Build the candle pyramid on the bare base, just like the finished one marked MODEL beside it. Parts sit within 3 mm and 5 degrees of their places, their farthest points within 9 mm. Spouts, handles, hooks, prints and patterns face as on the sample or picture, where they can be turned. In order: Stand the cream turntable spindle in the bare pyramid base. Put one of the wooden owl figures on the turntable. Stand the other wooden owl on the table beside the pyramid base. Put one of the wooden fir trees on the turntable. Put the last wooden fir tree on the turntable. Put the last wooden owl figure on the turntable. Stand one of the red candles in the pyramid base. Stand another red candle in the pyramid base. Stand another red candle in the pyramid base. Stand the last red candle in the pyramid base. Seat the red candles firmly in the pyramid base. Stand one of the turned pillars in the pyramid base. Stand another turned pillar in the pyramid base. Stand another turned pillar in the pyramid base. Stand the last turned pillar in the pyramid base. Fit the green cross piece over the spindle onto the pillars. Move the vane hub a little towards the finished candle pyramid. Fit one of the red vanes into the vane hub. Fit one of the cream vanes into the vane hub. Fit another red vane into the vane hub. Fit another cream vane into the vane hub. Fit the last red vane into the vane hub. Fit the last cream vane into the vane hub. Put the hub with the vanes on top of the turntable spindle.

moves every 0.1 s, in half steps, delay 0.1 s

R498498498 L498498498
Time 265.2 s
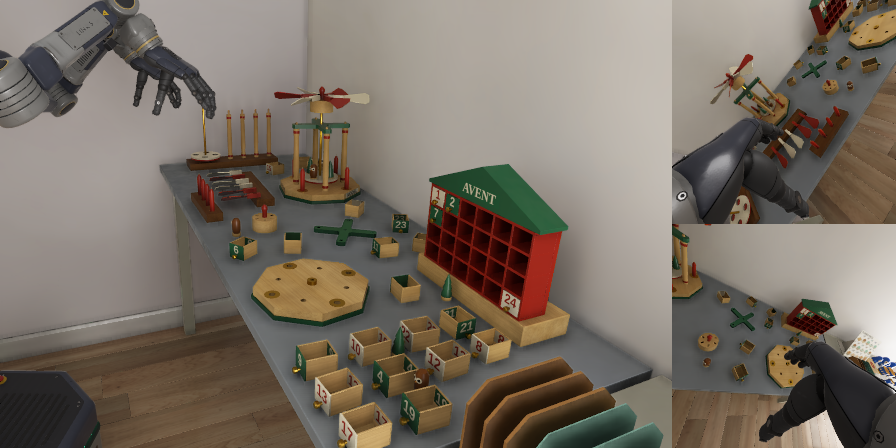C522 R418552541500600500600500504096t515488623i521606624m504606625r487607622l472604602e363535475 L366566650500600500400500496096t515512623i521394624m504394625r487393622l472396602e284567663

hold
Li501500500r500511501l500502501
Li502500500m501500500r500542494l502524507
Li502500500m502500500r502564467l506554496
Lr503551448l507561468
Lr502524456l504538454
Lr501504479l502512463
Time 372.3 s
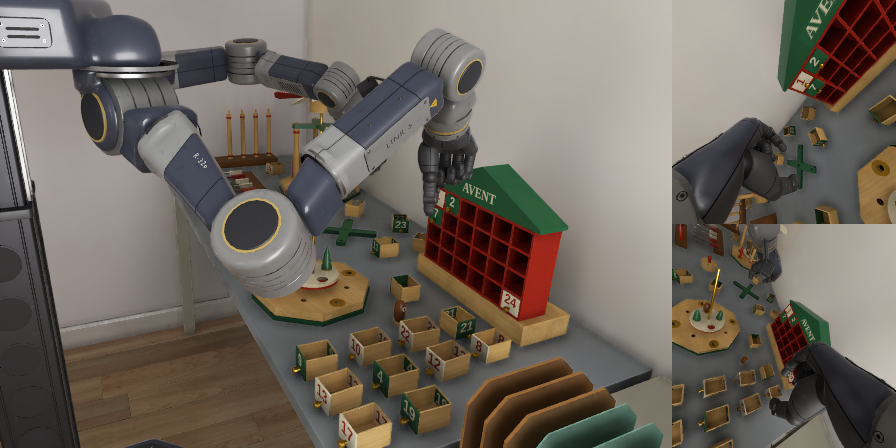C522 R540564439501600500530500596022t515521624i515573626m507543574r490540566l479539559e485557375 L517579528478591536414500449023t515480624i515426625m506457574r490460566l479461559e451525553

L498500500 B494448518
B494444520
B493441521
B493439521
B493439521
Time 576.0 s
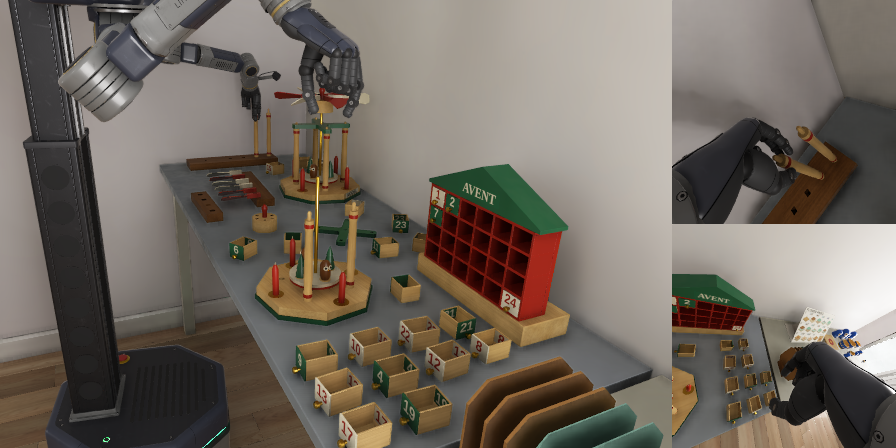C522 R499532448500600500596500473022t515521624i515573626m507543574r490540566l479539559e412527455 L422596774500600500508500400017t515469624i524438626m506437625r490460566l479461560e360530702

Lt500496500i500505500m500505500
Lt500501500i500502500m500505500
Lt500497499i499503499m500501499
Lt500492497i499504498m500502498r500500498l500500498
Lt501488497i499505498m500503498r500500497l501500497
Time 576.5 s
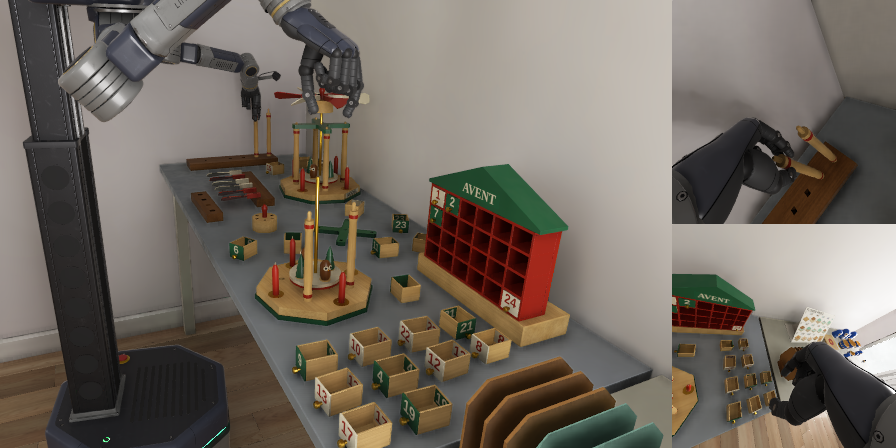C522 R499532448500600500596500473022t515521624i515573626m507543574r490540566l479539559e412527455 L422596774500600500508500400012t515469625i524442626m507441625r490460566l479461560e360530702

hold
L498496498t501488497i499506498m499505498r500500497l501499497
L498480498t501487496i498507498m499506498r500500497e500484504
L498466500i498508497m499507497l500500498
L498462500t502486495r500500497l500500498
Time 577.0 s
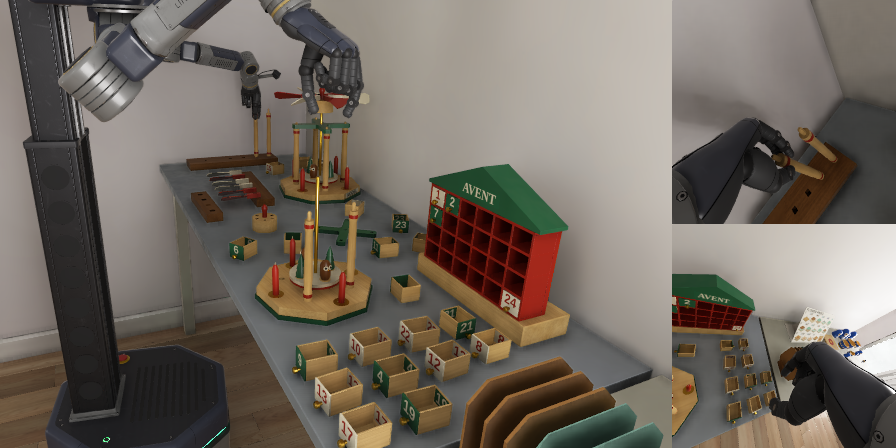C522 R499532448500600500596500473022t515521624i515573626m507543574r490540566l479539559e412527455 L422594774500600501508501400009t515466624i524443625m506441625r490460562l479460555e360529702

L498468498m500507497l500500498
L498480500r500499497l500499498
Lr500499497l500499498
hold
hold
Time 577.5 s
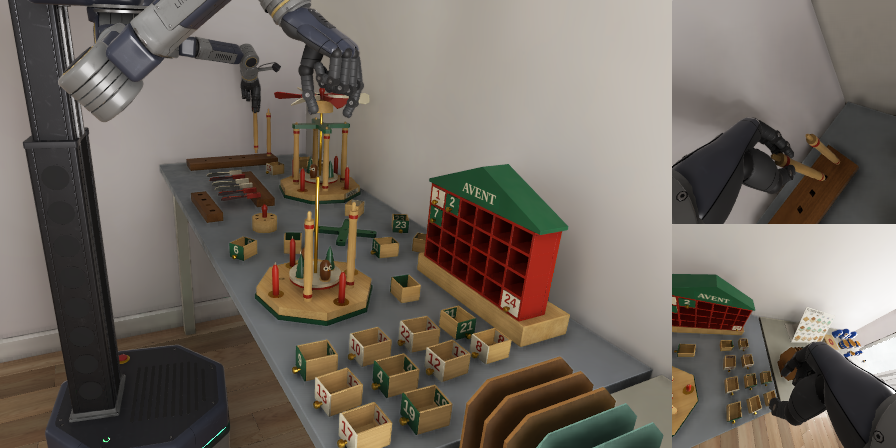C522 R499532448500600500596500473022t515521624i515573626m507543574r490540566l479539559e412527455 L422588774500600500508500400009t515466624i524443625m506441625r490459558l478459552e359526703

L496492472500506500500t501487496r500499499l500499499
L492484443500514500500
L490476419500518500500e439486489
L489472403500522500500t501486496i499508498m500508497r499499499e437476487
L490470397500524500500e437480483
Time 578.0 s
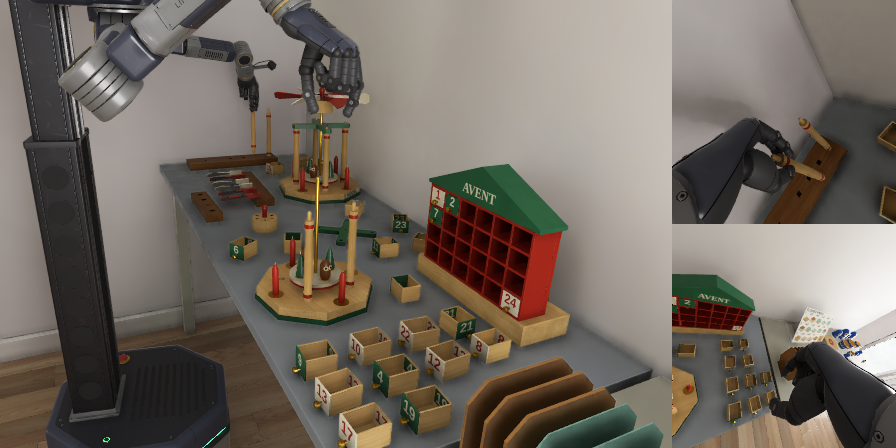C522 R499532448500600500596500473022t515521624i515573626m507543574r490540566l479539559e412527455 L421585761500600501497501400009t515466624i524443625m506441625r490458557l478458551e350524701

L490472395500524500500e443482482
L492472395498526500500
L492474395498526500500
L494474397498524500500e461486481
L498476396498524500500e475480486
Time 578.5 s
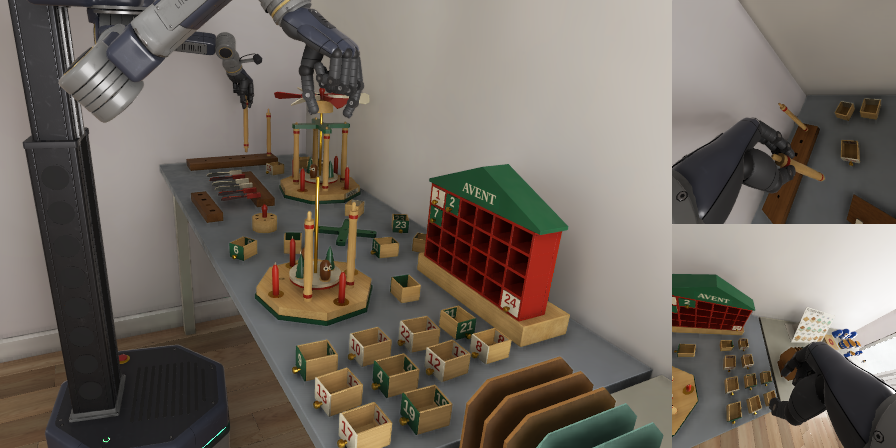C522 R499532448500600500596500473022t515521624i515573626m507543574r490540566l479539559e412527455 L419577732501600501474502403009t515466624i524444626m506441625r490458556l478458551e334520696

L506482394500526500500e483488491
L512488393500526500500e492494497
L520490395498526500500e510496505
L524496398498526502500e521500514
L526498398498524500500e535500519
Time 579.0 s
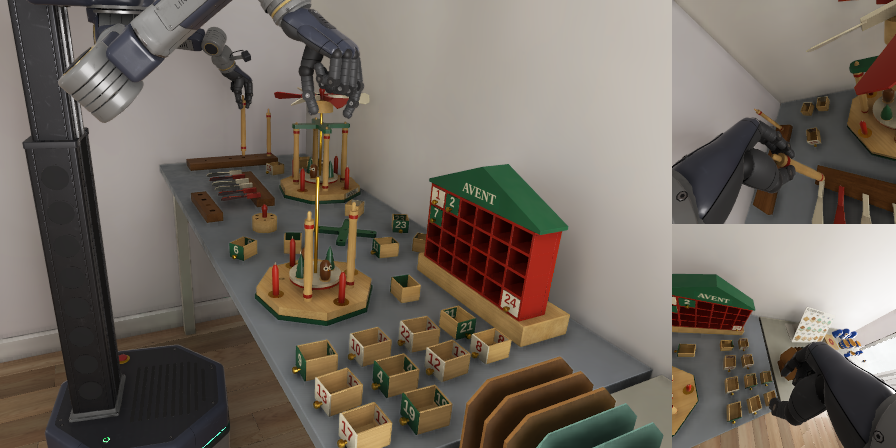C522 R499532448500600500596500473022t515521624i515573626m507543574r490540566l479539559e412527455 L422573703501600502452502412009t515466624i524444626m506441625r490458556l478458551e330517694

L528502398498524500500
L528500398500524500500
L528500398500524500500e578506528
L528498398500524500500
L528500398500526500500
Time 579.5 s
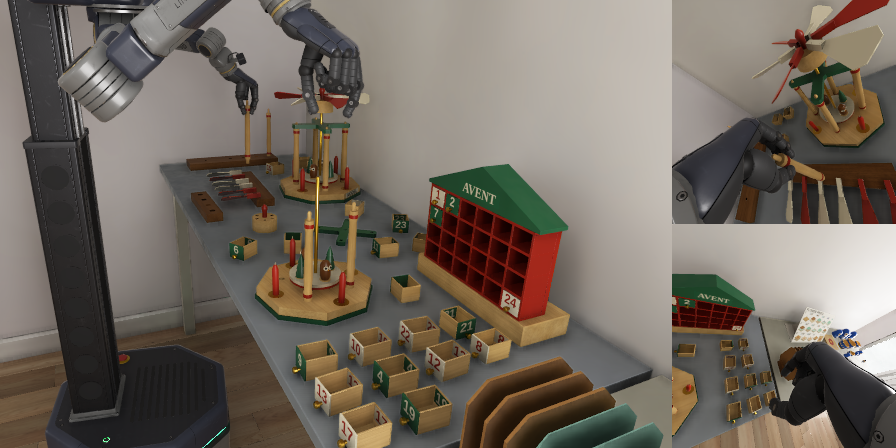C522 R499532448500600500596500473022t515521624i515573626m507543574r490540566l479539559e412527455 L431573675501600501433502426009t515466624i524444626m506441625r490458556l478458551e346518700

L530500398498526500500e615516513
L528500398498524500500e628508504
L528500398500524500500e639510489
L528500398500524500500e638512477
L528498398498524500500e631512462
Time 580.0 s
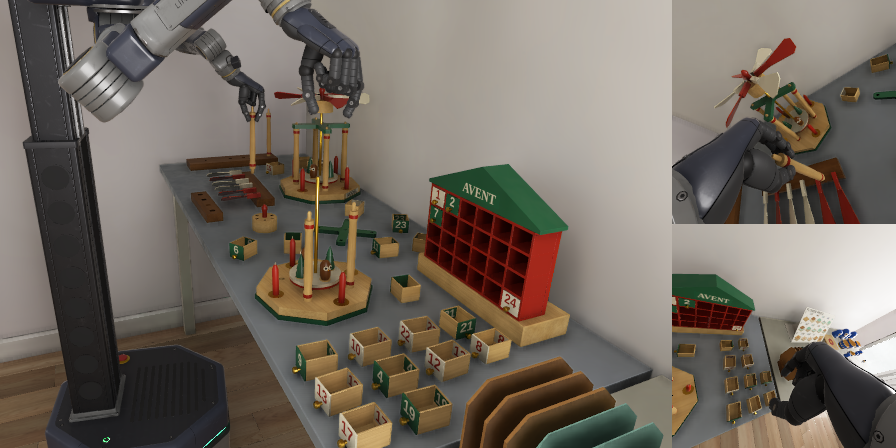C522 R499532448500600500596500473022t515521624i515573626m507543574r490540566l479539559e412527455 L439573646501600501417502444009t515466624i524444626m506441625r490458556l478458551e379522703

L528498398498526500500e624514447
L528500398500526498500e617512437
L528500398500524498500e608508430
L528498398498524500500e592506427
L526500400498526500500e580502424
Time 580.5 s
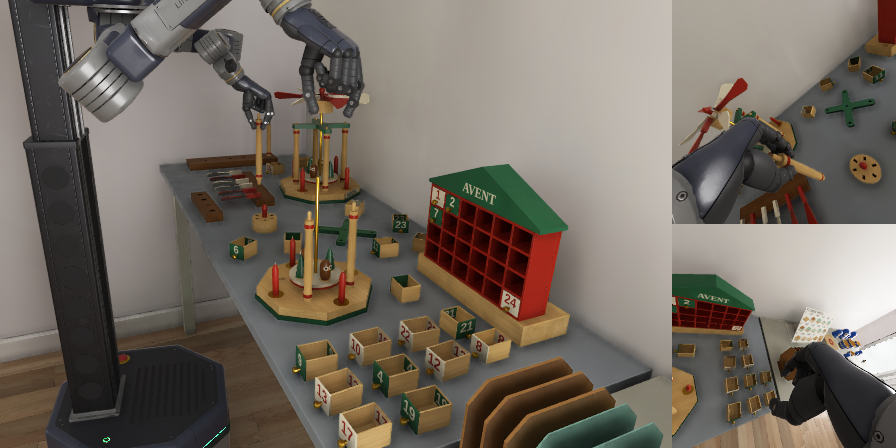C522 R499532448500600500596500473022t515521624i515573626m507543574r490540566l479539559e412527455 L448573618502600501407502464009t515466624i524444626m506441625r490458556l478458551e413525688

L526498400500526498500e570502423
L528498400500524498500e562498421
L528498400498524500500e552494422
L528500400498524500500e544498425
L530500400498526498500e536500425
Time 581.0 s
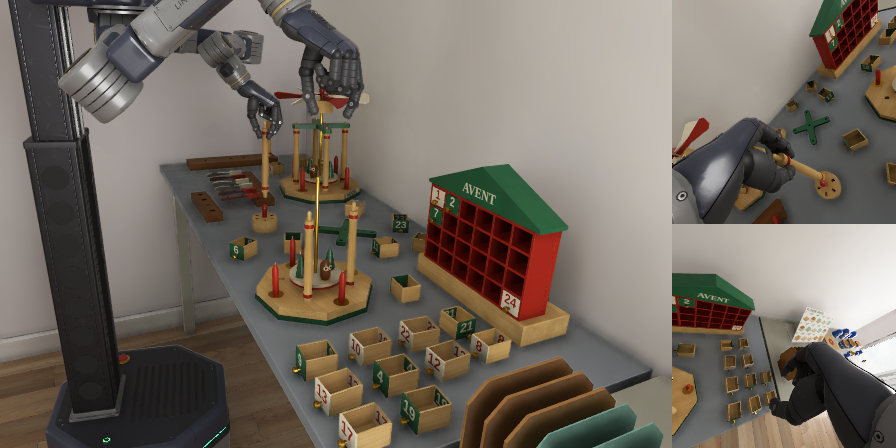C522 R499532448500600500596500473022t515521624i515573626m507543574r490540566l479539559e412527455 L456573589502600501401502487009t515466624i524444626m506441625r490458556l478458551e432524666

L534504402498526498500e529498430
L539510405498526498500e523502432
L543514409500524498500e519504433
L549520414500524498500e515504439
L555524416498526500500
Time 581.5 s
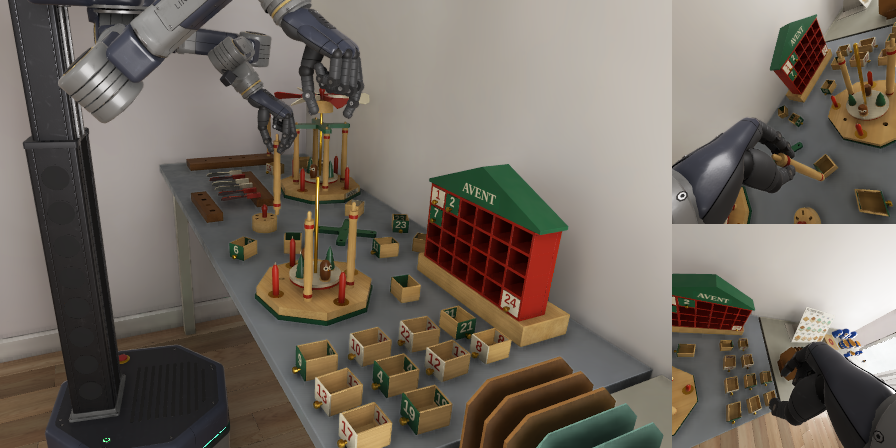C522 R499532448500600500596500473022t515521624i515573626m507543574r490540566l479539559e412527455 L467576562502600500401502511009t515466624i524444626m506441625r490458556l478458551e440524646

L558528420498526500500
L560530422498524498500e503514440
L562530423498524498500e501510434
L560530422498524498500e497512430
L560530424498524498500e492516425
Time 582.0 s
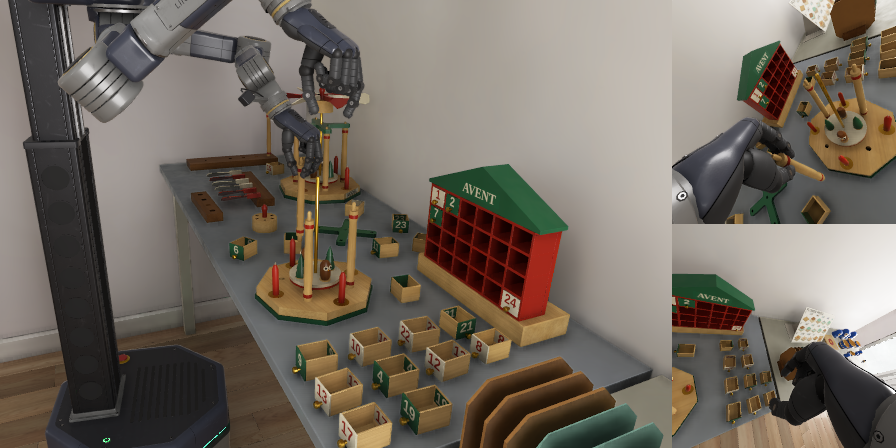C522 R499532448500600500596500473022t515521624i515573626m507543574r490540566l479539559e411527455 L484584539502600500406502534009t515466624i525444626m506441625r490458556l478458551e442527629

L558526430498522498500e488512419
L544520447498518498500
L531514464498512496500
L515506485498506498500
L504500498498502498500
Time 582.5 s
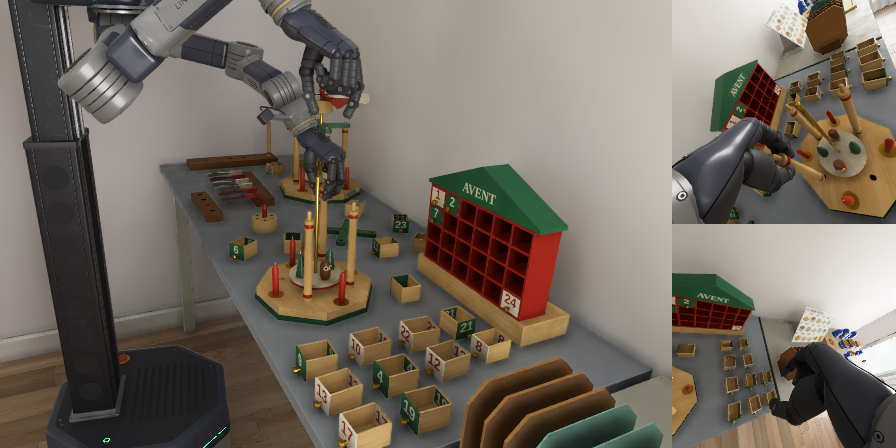C522 R499532448500600500596500473022t515521624i515573626m507543574r490540566l479539559e411527455 L496590523502600499413503549009t515466624i525444626m506441625r490458556l478458551e439530610

L500498504
hold
hold
hold
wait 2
L496498504
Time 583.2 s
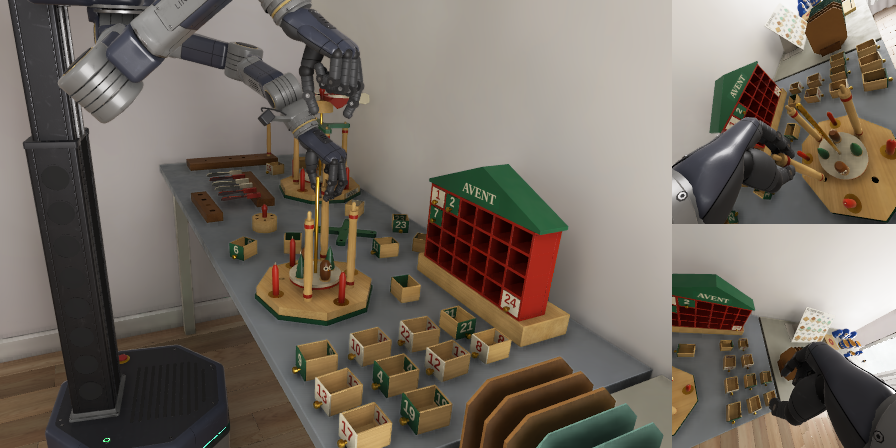C522 R499532448500600500596500473022t515521624i515573626m507543574r490540566l479539559e411527455 L497591523503600498413503550009t515466624i525444626m506441625r490458556l478458551e439530609

hold
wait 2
L496498502
L494500504498500502500
L496502504
L496502502
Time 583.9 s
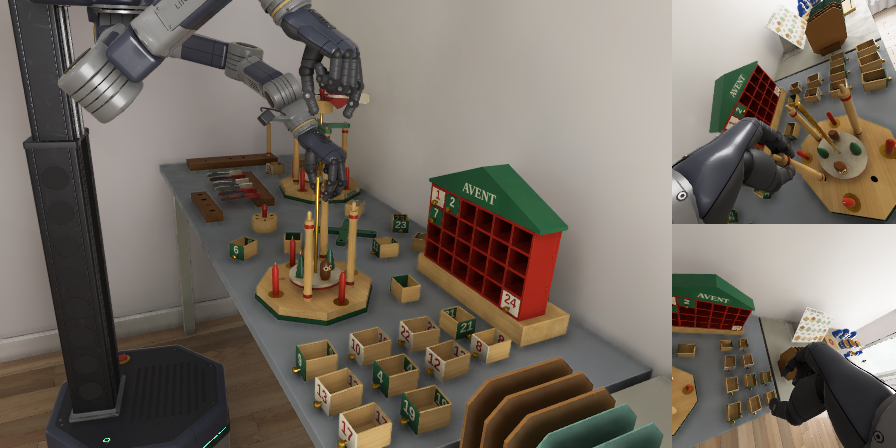C522 R499532448500600500596500473022t515521624i515573626m507543574r490540566l479539559e411527455 L496591524503600498413503549009t515466624i525444626m506441625r490458556l478458551e439531610

L496502502
L496504502i497508497m500508496r500499500
L498506502
L498506502
hold
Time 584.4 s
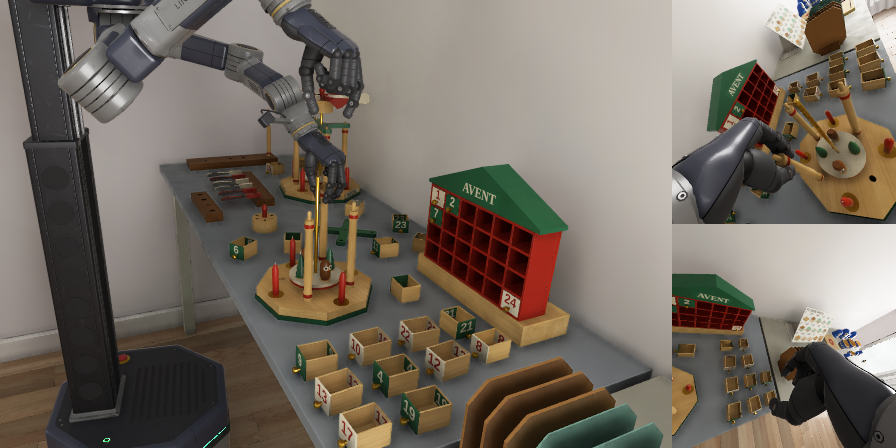C522 R499532448500600500596500473022t515521624i515573626m507543574r490540566l479539559e411527455 L496592524502600497413503549009t515466624i524444626m506441625r490457556l478458551e439532610

hold
hold
L496508502t502483494m499509496
L496514502
L496516504
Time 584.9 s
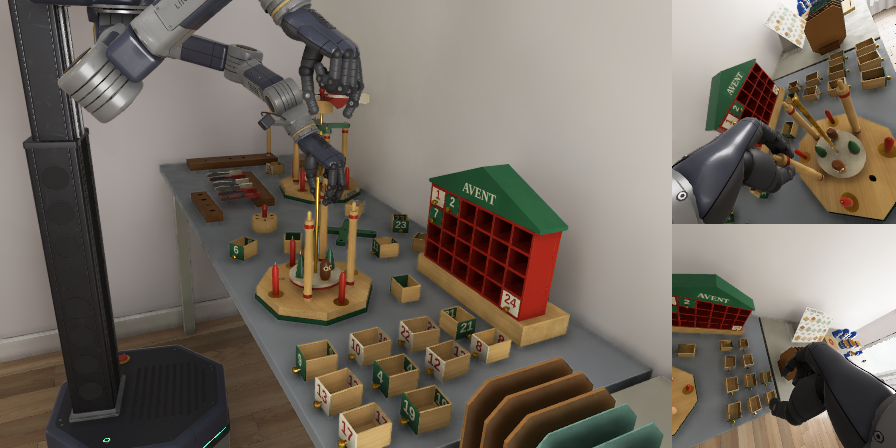C522 R499532448500600500596500473022t515521624i515573626m507543574r490540566l479539559e412527455 L496594524502600497413503549008t515466624i523444626m506441625r490457556l478458551e439532610

L498516504i498509496
L498514504
L496510504
L496508504
hold
hold
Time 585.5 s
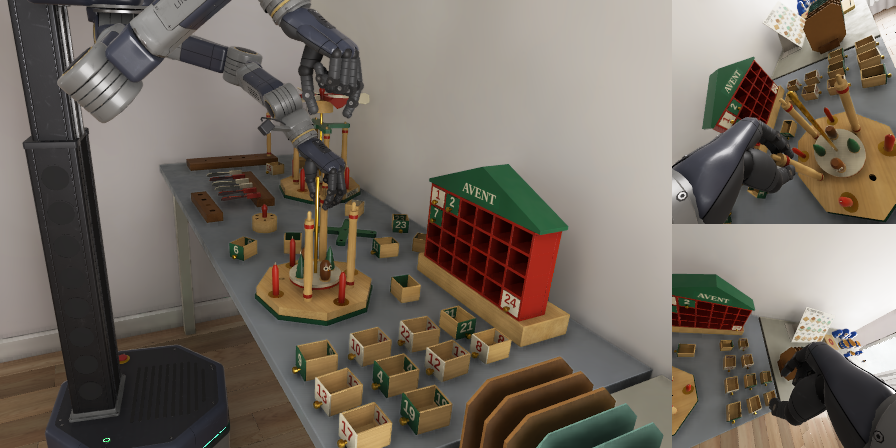C522 R499532448500600500596500473022t515521624i515573626m507543574r490540566l479539559e412527455 L496596524503600497413504549008t515466624i523444625m505441625r490457556l478458551e438534610

L496504502
L496500500t500487496i499507498m500507497
L496498500t500496499i500502499m500502499
Lt500501500i500499500m500499500
Lt500502500i499498500m500498500
Lt500503500i499497500m500497500
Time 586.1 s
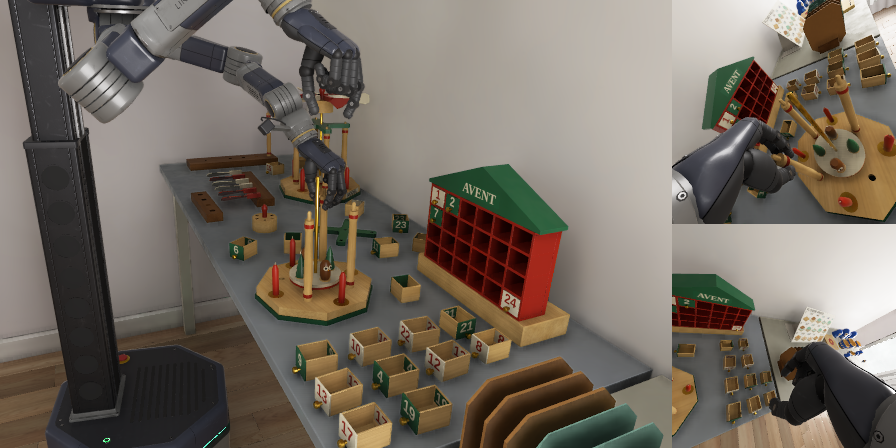C522 R499532448500600500596500473022t515521624i515573626m507543574r490540566l479539559e412527455 L496596524502600498413503549010t515467624i524443625m505441625r490457556l478458551e438534609

Lt500503500i500497500m500497500
Li500497500
Lt500501500i500496500r500501501l500501501
L498494502t500503500i500495500m500497500r500502504l500500503
L496480502t500507500i501492500m501493500r500501503l501502505
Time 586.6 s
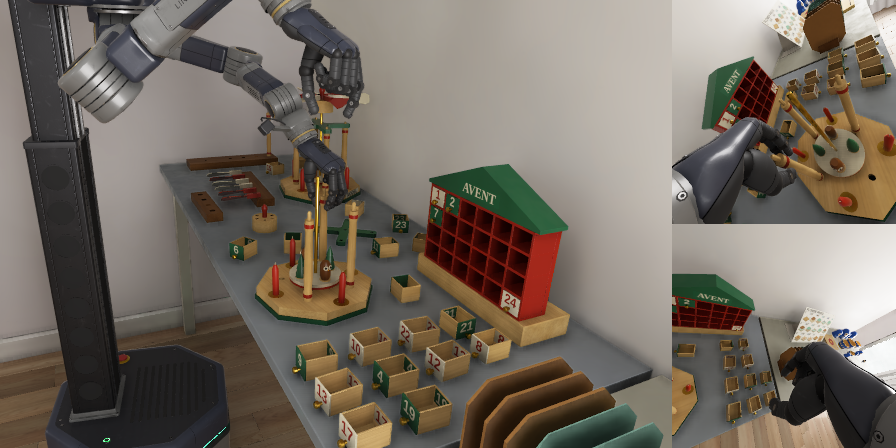C522 R499532448500600500596500473022t515521624i515573626m507543574r490540566l479539559e412527455 L496596524502600498413503549018t515470624i523438625m505437625r490457556l478458551e438534609

L496464502r500501507l500501503
L496450504t500504500i500495500l501502504e508472505
L496446504i500498500
L498454504r500500502l501501503
L496468504r500500502
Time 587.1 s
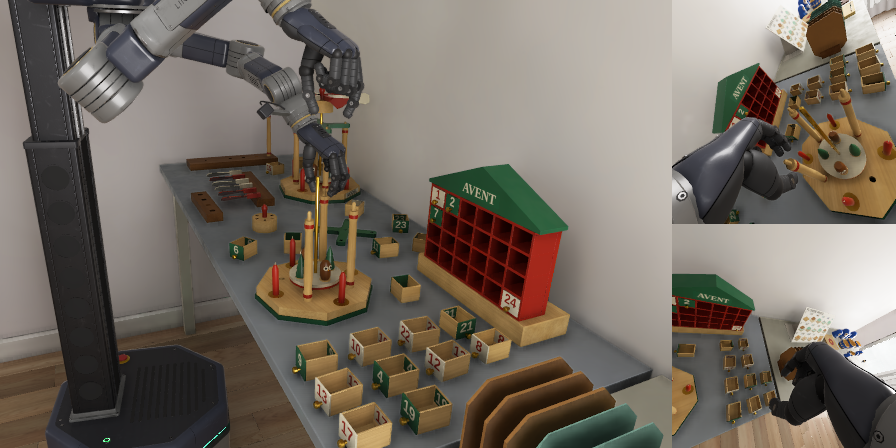C522 R499532448500600500596500473022t515521624i515573626m507543574r490540566l479539559e411527455 L496586524502600497413503549032t515477624i524430625m506430625r490459564l478461557e440529611

L496480502l500500502
hold
hold
L498500502
L498498506
L492484523500496500500
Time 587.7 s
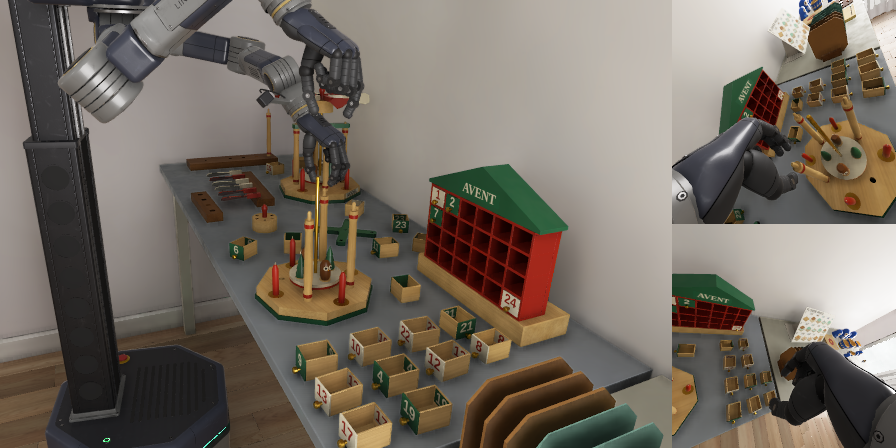C522 R499532448500600500596500473022t515521624i515573626m507543574r490540566l479539559e411527455 L496582524502600498413503549032t515477624i524430625m506430625r490459566l478461560e440527612

L486468545500492500500
L483452567500488500500e513474563
L480442581500484500500e510470573
L477440587500482500500e506468573
L475438586500482500500
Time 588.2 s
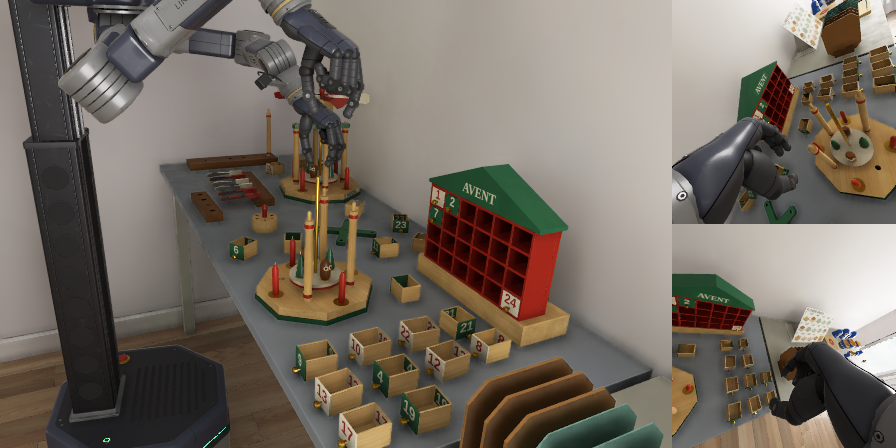C522 R499532448500600500596500473022t515521624i515573626m507543574r490540566l479539559e412527455 L493573537503600498409504542032t515477624i524429625m506430625r490459566l478461560e443522626

L477442587502482502500
L477446589502482502500e493470570
L475456594500482502500e486476573
L474464598500480502500e482482573
L474476602502480502500e476488574
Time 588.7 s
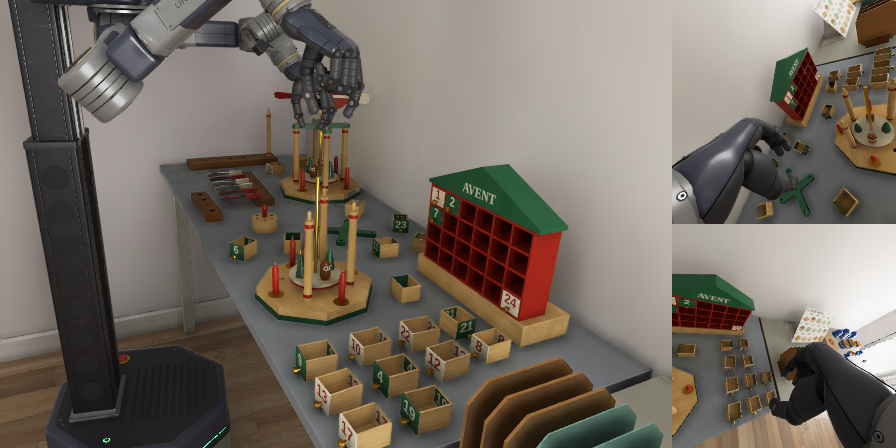C522 R499532448500600500596500473022t515521624i515573626m507543574r490540566l479539559e411527455 L487558561503600498403503525032t515477624i524429625m506430625r490459566l478461560e441515647

L474486604502480500500e470490578
L474494604500478500500e466500574
L474496602500478502500e460504575
L474500604500480502500e454500571
L474500604502480502500e451502568
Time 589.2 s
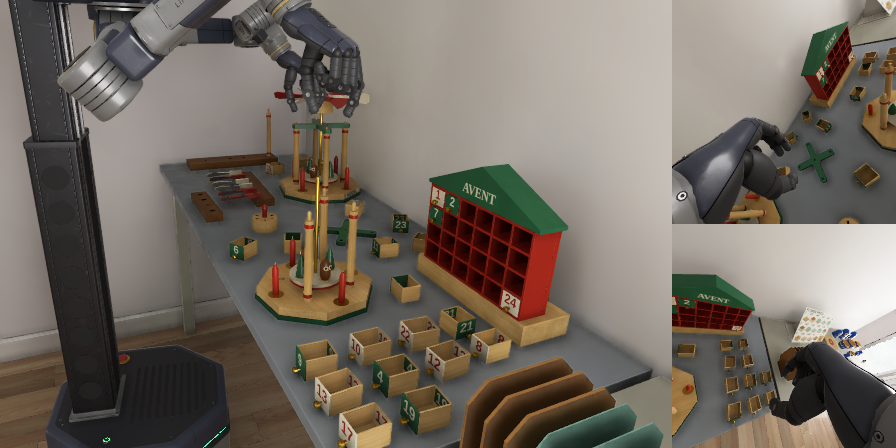C522 R499532448500600500596500473022t515521624i515573626m507543574r490540566l479539559e411527455 L480555589503600498400503506032t515477624i524429625m506430625r490459566l478461560e432513668

L474498602502478502500e447504566
L472500602500478500500e439506565
L472500602500480500500e433506561
L474498604500480502500e430506555
L474500604500480502500e426504552
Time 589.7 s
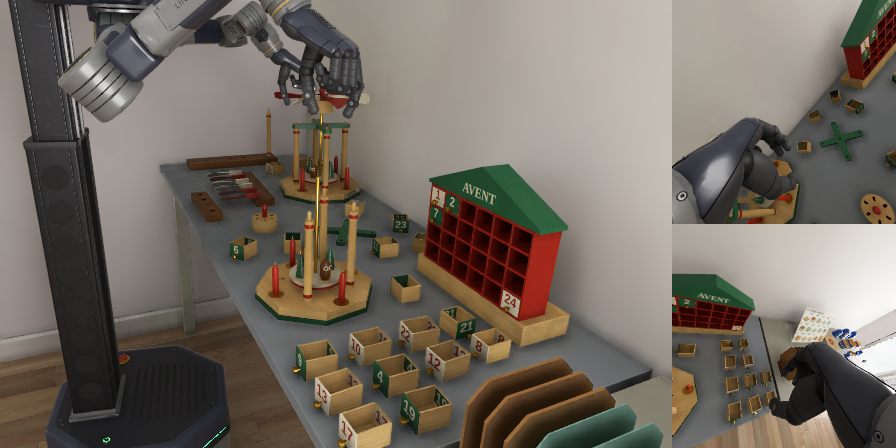C522 R499532448500600500596500473022t515521624i515573626m507543574r490540566l479539559e411527455 L473555618503600499401503486032t515477624i524429625m506430625r490459566l478461560e415514687

L474500602502480500500e422504546
L474500602502478500500e421504542
L474498604500478500500
L474498602500480502500
L474500602500480502500e420506522
